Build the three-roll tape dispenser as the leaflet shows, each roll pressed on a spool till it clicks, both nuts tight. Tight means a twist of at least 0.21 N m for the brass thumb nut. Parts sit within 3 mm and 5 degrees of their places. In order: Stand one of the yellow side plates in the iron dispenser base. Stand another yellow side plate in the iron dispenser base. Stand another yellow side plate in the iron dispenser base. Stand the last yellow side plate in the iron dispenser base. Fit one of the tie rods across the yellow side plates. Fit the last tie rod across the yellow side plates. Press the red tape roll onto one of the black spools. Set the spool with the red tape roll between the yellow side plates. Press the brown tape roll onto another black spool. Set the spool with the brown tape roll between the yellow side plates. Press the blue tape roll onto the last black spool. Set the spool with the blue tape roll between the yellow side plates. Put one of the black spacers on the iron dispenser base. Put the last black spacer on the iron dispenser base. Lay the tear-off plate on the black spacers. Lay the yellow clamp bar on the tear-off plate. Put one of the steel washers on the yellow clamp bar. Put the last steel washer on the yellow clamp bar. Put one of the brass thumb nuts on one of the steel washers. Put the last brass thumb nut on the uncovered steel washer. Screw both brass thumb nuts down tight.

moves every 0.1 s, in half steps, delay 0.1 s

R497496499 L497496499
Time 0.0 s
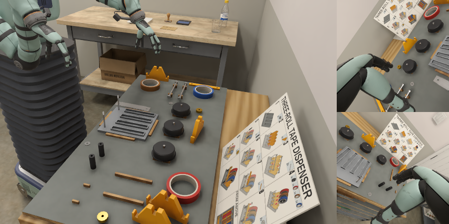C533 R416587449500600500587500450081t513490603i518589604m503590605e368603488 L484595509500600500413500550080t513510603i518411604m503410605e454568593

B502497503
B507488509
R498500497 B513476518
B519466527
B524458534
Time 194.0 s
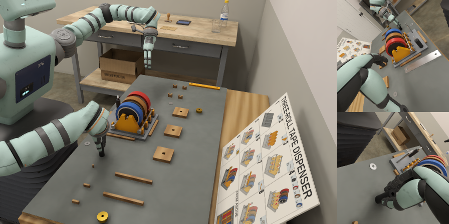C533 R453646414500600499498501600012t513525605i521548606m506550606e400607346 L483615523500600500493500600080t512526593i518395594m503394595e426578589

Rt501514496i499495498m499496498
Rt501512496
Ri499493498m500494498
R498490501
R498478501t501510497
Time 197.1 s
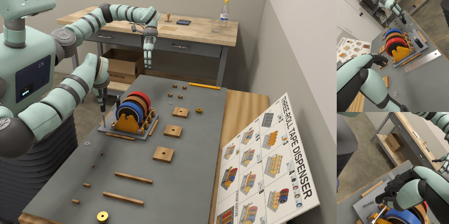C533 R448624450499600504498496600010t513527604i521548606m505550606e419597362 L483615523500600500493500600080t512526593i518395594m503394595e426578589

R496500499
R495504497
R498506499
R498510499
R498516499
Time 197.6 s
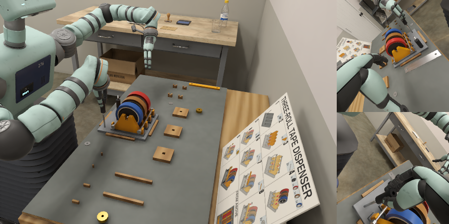C533 R448626450499600505498495600010t513527604i521548606m505550606e419599361 L483615523500600500493500600080t512526593i518395594m503394595e426578589

R498524499
R498530499
R496534499
R498536499
R498538499
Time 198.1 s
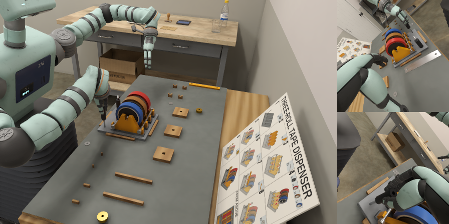C533 R448634450499600505498495600010t513527604i521548606m505550606e418604361 L483615523500600500493500600080t512526593i518395594m503394595e426578589

R498534499
R498528499
R498520499
R498510499
hold
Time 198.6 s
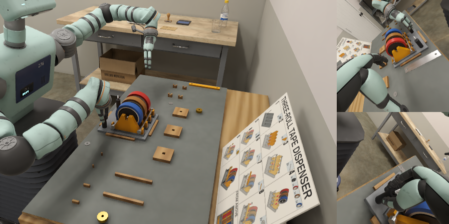C533 R448643449499600505498495600010t513527604i521548606m505550606e417610361 L483615523500600500493500600080t512526593i518395594m503394595e426578589

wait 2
Rt501505499i499496499m500497499
Rt499500500i500499500m500499500
Rt500499500i500501500m500501500
Rt500499500i500502500m500502500
R498498499t500498500i500503500m500503500
Rt500498500i500503500m500503500
Rt500492499i499511499m500509499
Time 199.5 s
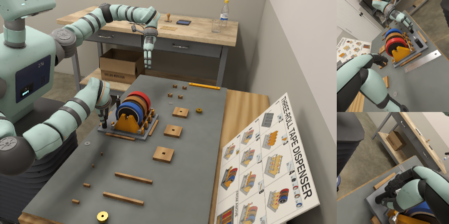C533 R448643449499600505498495600014t512525605i521551606m505552606e417610361 L483615523500600500493500600080t512526593i518395594m503394595e426578589

Rt500493500
Rt500495500
Ri500503500
hold
hold
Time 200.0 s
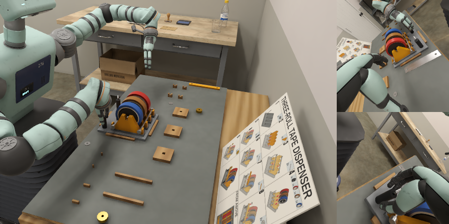C533 R448643449499600505498495600031t512518604i520561605m505561605e417610361 L483615523500600500493500600080t512526593i518395594m503394595e426578589

R498490499
R498476499
R498458499
R498442499
R498426499
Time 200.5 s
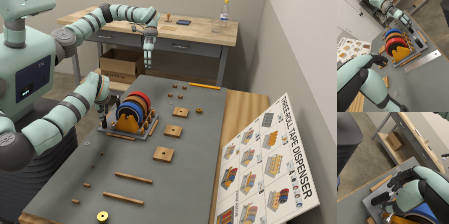C533 R448637449499600505498495600031t512518604i520561605m505561605e418607361 L483615523500600500493500600080t512526593i518395594m503394595e426578589

R498414499
R498420501
R498436501
R498458499
hold
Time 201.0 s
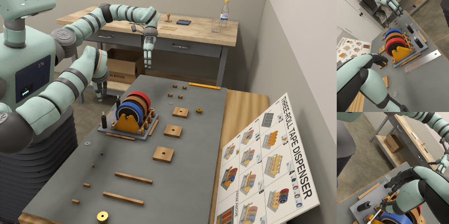C533 R448618450500600504498496600031t512518604i520561605m505561605e419594362 L483615523500600500493500600080t512526593i518395594m503394595e426578589

hold
hold
B498504500
B492514500
B486527500
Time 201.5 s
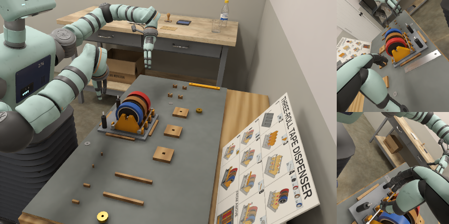C533 R448617450499600505498495600031t512518604i520561605m505561605e419593363 L483615523500600500493500600080t512526593i518395594m503394595e426578590

B482534500
R496494514 B483532500
B489522500
hold
hold
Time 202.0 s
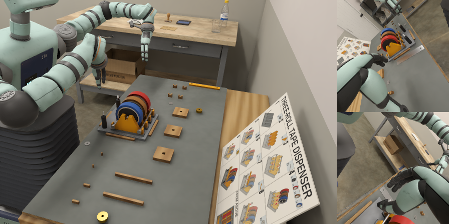C533 R443616469500600504498496600031t512518604i520561605m505561605e415593379 L479616543500600499493501600080t512526593i518395594m503394595e422578606

hold
hold
hold
hold
hold
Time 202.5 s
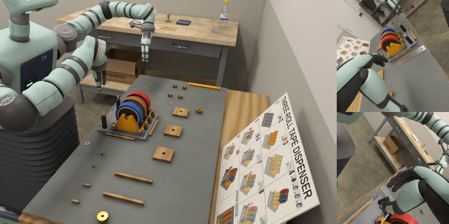C533 R444617467499600504498496600031t512518604i520561605m505561605e415593379 L479615540500600500493500600080t512526593i518395594m503394595e422578606

hold
hold
hold
Li500501500
Lt500498502i499504503m500511503
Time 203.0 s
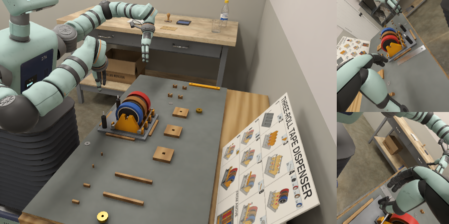C533 R444617466499600505498495600031t512518604i520561605m505561605e415593379 L479615540500600500493500600080t512526593i518395594m503394595e422578606

Lt501493506i497509507m500542500
Lt500488508i496513509m501562482
Lt500486508i496513508m502555468
Lt502490505
Lt502494503m500511480
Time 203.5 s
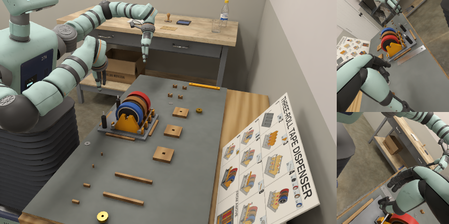C533 R444617467499600505498495600031t512518604i520561605m505561605e415593379 L479615540500600500493500600069t513515602i514408603m504457576e422578606

Lt500498501m501503492
Lm501502496
R499498490500502500500 L496502493500502500500t499499500
R500498473500506500500 L494512479500504500500t499499500m500500499
R504496451500512500500 L491524463502508499500
